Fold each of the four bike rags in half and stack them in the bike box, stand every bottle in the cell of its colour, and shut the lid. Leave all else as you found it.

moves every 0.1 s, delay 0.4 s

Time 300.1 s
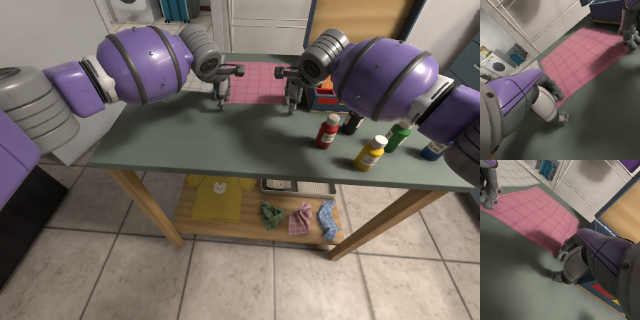C552 R538593377500600501503499600031t515524624i522568625m504571626r488571622e580543291 L488593382501600501486501401032t515477624i521430625m504428626r487429621e430540304 E505552

R498501486 L498500486
R498501486 L498501486m499500500e490497497
R498501486 L498500486m499499500
R498501485m500499500 L498500485i500501500m499498500
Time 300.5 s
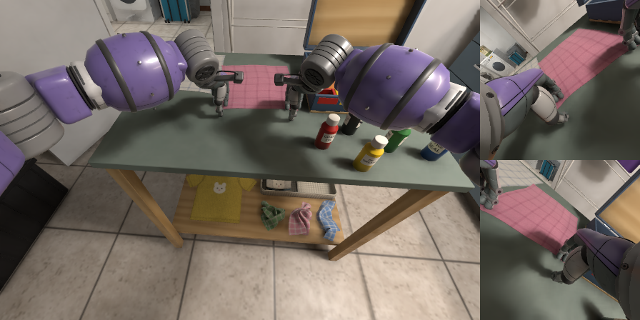C552 R537593371500600501503499600032t515524624i521570626m504572626r488571622e584544288 L487593375500600501486501401031t515477624i521430625m505431625r487429621e425541303 E505552

R498501486m500501501 L498500486
R498501487t500498500e506498496 L498500488m500499500
R498501489m500501500 L498500489
R499501491 L498501491
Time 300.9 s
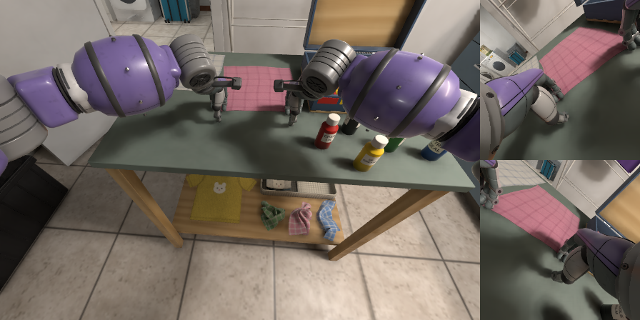C552 R536592365500600501503499600030t515525624i521570626m504569625r488571622e588544286 L486592369500600500486501401031t515477624i521430625m504431625r487429621e421540301 E505552

R499501494i501498499 L499501494
hold
Rt500501500
L500500500
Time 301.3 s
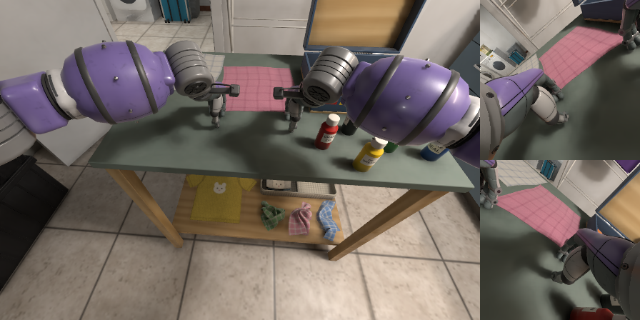C552 R535593360500600501503499600032t515523624i521571626m504570625r488571622e591544284 L485593364501600500486500401031t515477624i521430625m504430625r487429621e417540299 E505552

Ri499501500
R500500501t500499500 L500499501
R501496505 L501496505
R502493511 L502493510
R502494520 L503495517
R503497527 L504498522
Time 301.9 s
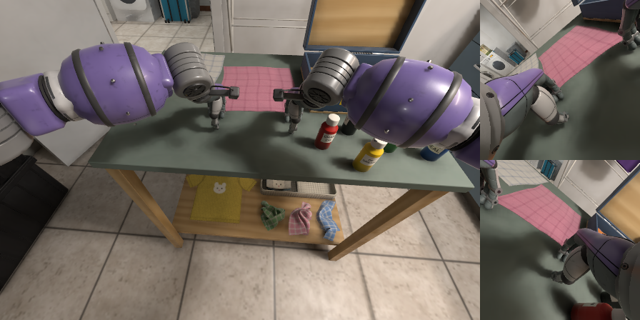C552 R535593358500600500503500600030t515524624i521569625m504570625r488571622e591545283 L485593363500600500486500401031t515477624i521430625m504430625r487429621e416540299 E505552

R504499531 L504500524
R504500529 L504500523
R503501522 L503501518
R502503514 L501503513
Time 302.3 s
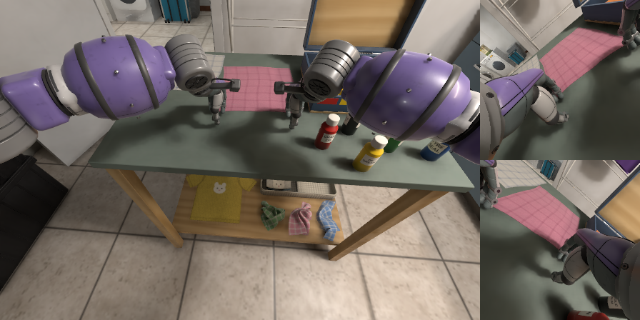C552 R536591363500600500503500600031t515523624i521570625m504570625r488571622e589544285 L486591367500600500486500401031t515477624i521430625m504430625r487429621e419540300 E505552

R501504506 L500504506
R500504502 L500503502
R500503500 L500503500
R500503500 L500503500
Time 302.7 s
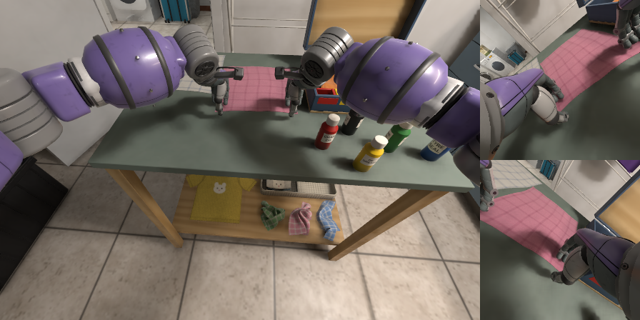C552 R537591375500600500503500600032t515523624i521570625m504570625r488571622e582543289 L487591376500600500486500401031t515477624i521430625m504430625r487429621e426540303 E505552

hold
hold
R500501497i500500501 L500501497
R499501494m500500501e505497499 L500501494
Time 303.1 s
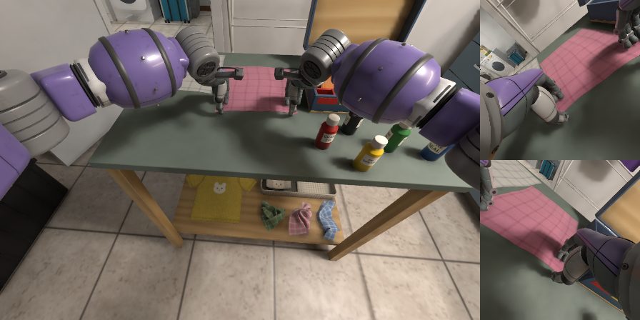C552 R537593376500600500503500600032t515523624i521570625m504570625r488571622e581544290 L487592378500600500486500401031t515477624i521430625m504430625r487429621e427540303 E505552

R499501492 L499501493e494496499
R499501492 L499501493e496496500
R499502492 L499501493e496500499
R499502492m500497499 L499501493i500502500
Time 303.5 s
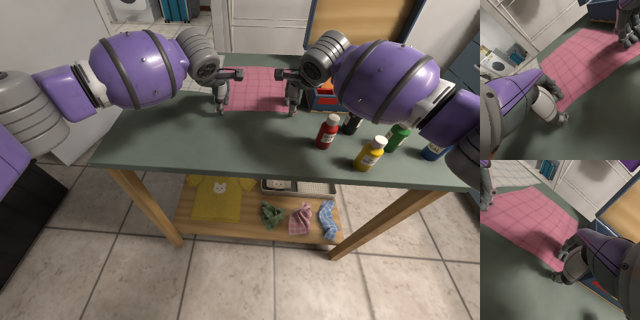C552 R537593376500600501503499600032t515523624i521570625m504571625r488571622e581544290 L487593378501600500486500401032t515477624i521430625m504430625r487429621e427541303 E505552

R500502492 L499501493i500503500
R500502492m500496499 L500501493
R499502492m500496499 L499501493i500505499
R499502492 L499501493
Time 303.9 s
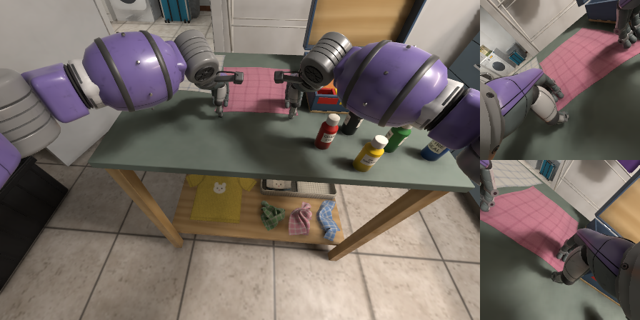C552 R537592373500600501503499600033t515523624i521570626m504572626r488571622e583543289 L487593375501600501486501401033t515477624i521428626m504429625r487429621e424540302 E505552

R499502492i501497499m500499500 L499501493i500505499
R499502492m500501500 L500501494
R499502492i500495498 L499501494
R499501492i500495499m500502500 L499501493
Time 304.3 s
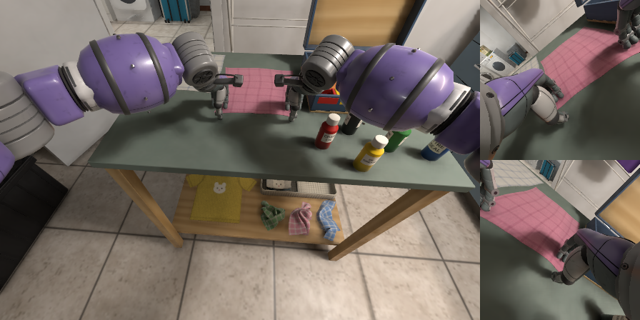C552 R537592370500600501503499600032t515523624i521572626m504569625r488571622e586543287 L487592372501600501486501401032t515477624i521428626m504430625r487429621e422540302 E505552

R499501492i500495499 L499501493
R500501493i500497500 L499501494i499502500
R500501496 L500501496i499501500
Ri500501500m500498500
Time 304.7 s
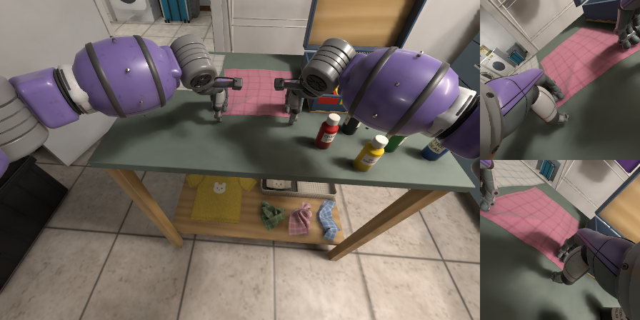C552 R536592367500600501503499600032t515523624i521572625m504569625r488571622e587544286 L486592369501600500486501401031t515477624i521431625m504430625r487429621e420540301 E505552

Rm500497500
Ri500502500
Ri500502501 L500500500i501502499
R500498501m500496500 L500498501
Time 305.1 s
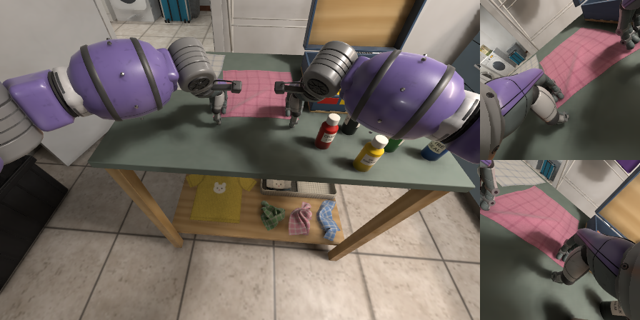C552 R536592364500600501503499600031t515523624i521567625m504572625r488571622e589544285 L486592367501600501486501401032t515477624i521430626m504430625r487429621e419540300 E505552

R501495504 L501495504
R502495511 L503495510i500499500
R502498516m500501500 L503498514
R501501513 L501501511
R500503505 L500503504
